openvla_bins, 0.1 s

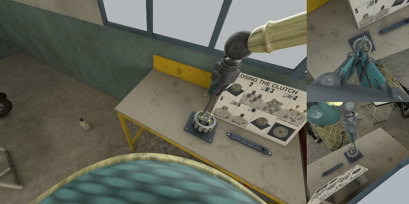R 286 -46 608, 4 59 81, 32 76 -57, 8. Base. Camera 728, 0 -64 -77

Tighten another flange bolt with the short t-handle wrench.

129 128 129 127 127 129 1 128 128 128
